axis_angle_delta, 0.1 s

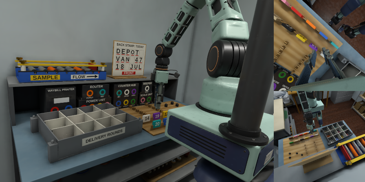R 425 -141 900, 0 0 -100, -81 58 0, 28. Base. Camera -196 522 1171, 75 -62 -23, -62 -78 9

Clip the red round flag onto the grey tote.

position: -1.6 -4.5 0.0; rotation: -0.02 -0.01 1.00 9.0
base: 0.0 0.0 0.0
